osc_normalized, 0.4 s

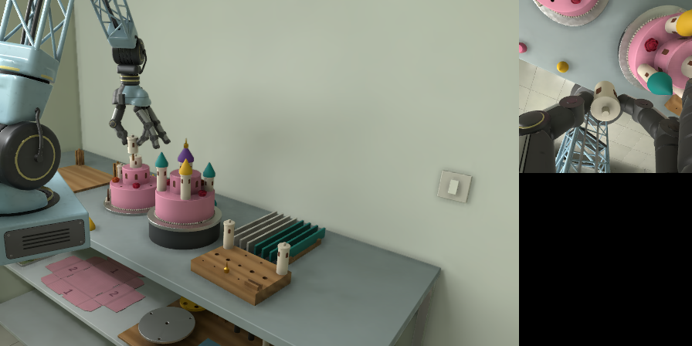R 439 396 327, 2 -2 -100, 69 -72 3, 26, tips 0 -26 175, 30 105 172, 0 23 177, -30 95 176. Base. Camera -15 -955 658, 56 78 -29, 82 -57 6

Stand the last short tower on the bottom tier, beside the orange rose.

[0.014, 0.522, -0.264, -0.007, 0.008, -0.110, 0.86, 0.000, 0.000, 0.000, 0.000, 0.000, 0.000, 0.000, 0.000, 0.000, 0.000, 0.000, 0.000, 0.000, 0.000, 0.000]
